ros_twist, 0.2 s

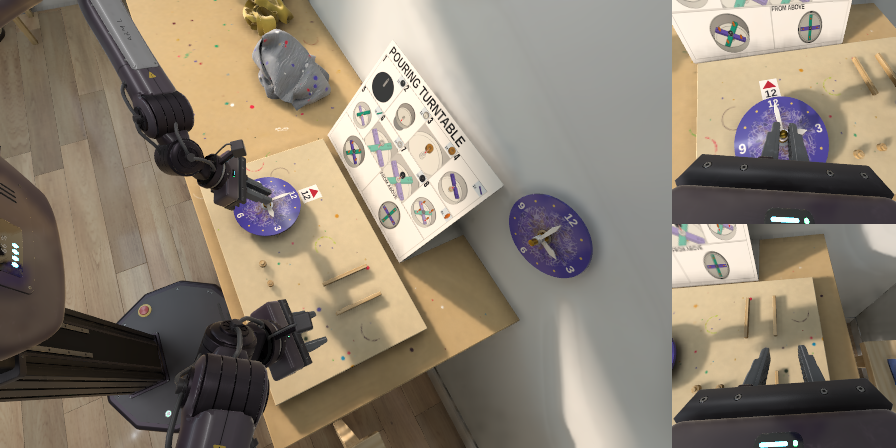R 431 -220 124, 61 1 -79, 2 -100 0, 39. L 448 101 88, 62 -20 -76, -31 -95 0, 11. Base. Camera 390 -301 767, 24 36 -90, 91 -42 7

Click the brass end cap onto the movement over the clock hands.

right_twist: {linear: {x: 0.000, y: 0.000, z: 0.000}, angular: {x: 0.00, y: 0.00, z: 0.00}}
right_gripper: {position: 0.039}
left_twist: {linear: {x: 0.000, y: 0.000, z: -0.009}, angular: {x: 0.00, y: 0.00, z: 0.00}}
left_gripper: {position: 0.000}
cmd_vel: {linear: {x: 0.000, y: 0.000}, angular: {z: 0.00}}
